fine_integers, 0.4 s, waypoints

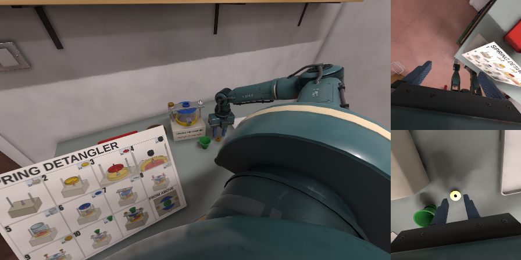R 328 -559 45, 0 0 -100, -61 -79 0, 36. L 463 230 390, 0 0 -100, 0 -100 0, 110. Base. Head -51 41. Camera 82 -65 551, 47 -58 -66, -78 -63 0
32768,-55902,4547,-29716,10183,-11,3619,46335,23012,38988,31409,6,5,11000,0,0,0,-8928,7234

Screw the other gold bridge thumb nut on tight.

32945,-56015,1390,-29692,10236,-27,3619,46358,22986,38982,31412,6,0,11000,-20,-15,-1,-8901,7224
